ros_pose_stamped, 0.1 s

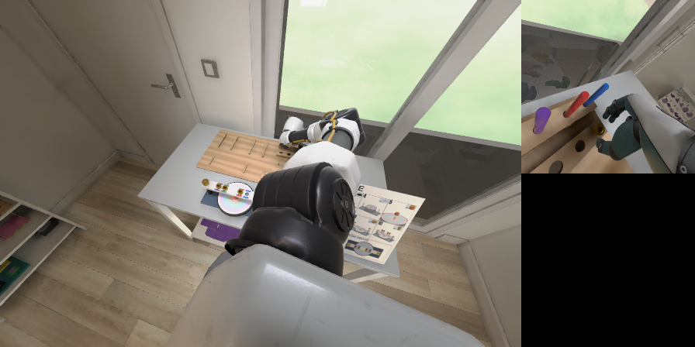R 47 -767 866, 0 0 -100, -85 -53 0, 38, tips 15 20 124, 24 73 126, 7 74 125, -10 40 66, -21 39 60. Base. Head -67 53. Camera 18 -76 1549, 23 -55 -80, -92 -39 0
pose: {position: {x: 0.0473, y: -0.7668, z: 0.8658}, orientation: {x: 0.875, y: -0.485, z: 0.001, w: 0.001}}
gripper: {position: 0.0379}
thumb: {thumb_x: 0.0153, thumb_y: 0.0203, thumb_z: 0.1243}
index: {index_x: 0.0240, index_y: 0.0729, index_z: 0.1258}
middle: {middle_x: 0.0065, middle_y: 0.0735, middle_z: 0.1253}
ring: {ring_x: -0.0097, ring_y: 0.0401, ring_z: 0.0661}
little: {little_x: -0.0210, little_y: 0.0387, little_z: 0.0599}
base: {forward: 0.0000, left: 0.0000, turn_left: 0.000}
head: {pan: -1.170, tilt: 0.926}

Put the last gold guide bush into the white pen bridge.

pose: {position: {x: 0.0475, y: -0.7672, z: 0.8669}, orientation: {x: 0.875, y: -0.484, z: 0.001, w: 0.001}}
gripper: {position: 0.0383}
thumb: {thumb_x: 0.0153, thumb_y: 0.0204, thumb_z: 0.1243}
middle: {middle_x: 0.0065, middle_y: 0.0743, middle_z: 0.1253}
ring: {ring_x: -0.0097, ring_y: 0.0400, ring_z: 0.0652}
little: {little_x: -0.0208, little_y: 0.0386, little_z: 0.0600}
base: {forward: 0.0000, left: -0.0001, turn_left: 0.000}
head: {pan: -1.169, tilt: 0.926}
